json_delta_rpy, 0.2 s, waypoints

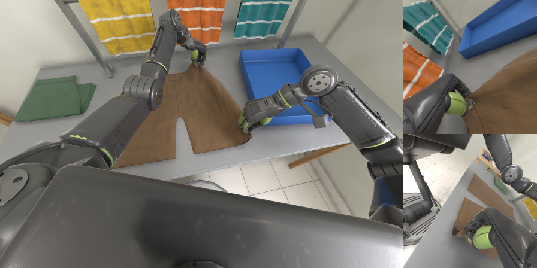R 355 -115 84, -2 0 -100, -24 97 1, 0, tips 16 47 121, 21 58 126, 4 55 125, -13 51 122, -28 52 109. L 690 130 67, -1 1 -100, -67 74 1, 0, tips 14 -43 122, 16 -58 125, 4 -58 125, -13 -51 122, -28 -53 109. Base. Head 10 62. Camera 87 10 507, 46 8 -88, 17 -98 0

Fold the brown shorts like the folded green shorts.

{"right": {"position": {"x": 0.4, "y": -0.1, "z": -0.9}, "rotation": {"roll": 0.1, "pitch": 0.0, "yaw": 0.0}, "thumb": {"thumb_x": 3.4, "thumb_y": 25.8, "thumb_z": -15.5}, "index": {"index_x": -1.5, "index_y": -22.5, "index_z": -10.2}, "middle": {"middle_x": 1.0, "middle_y": -10.0, "middle_z": -5.0}, "ring": {"ring_x": 0.5, "ring_y": 0.9, "ring_z": -0.6}, "little": {"little_x": 0.2, "little_y": 0.9, "little_z": 0.0}}, "left": {"position": {"x": -0.6, "y": 0.1, "z": 1.5}, "rotation": {"roll": -0.1, "pitch": -0.1, "yaw": 0.7}, "thumb": {"thumb_x": 5.0, "thumb_y": -29.4, "thumb_z": -16.3}, "index": {"index_x": 3.8, "index_y": 21.3, "index_z": -9.0}, "middle": {"middle_x": 1.0, "middle_y": 12.0, "middle_z": -5.0}, "ring": {"ring_x": 0.0, "ring_y": 0.7, "ring_z": -0.5}, "little": {"little_x": 0.1, "little_y": 0.0, "little_z": 0.0}}, "base": {"forward": -0.6, "left": 0.4, "turn_left": 0.0}}
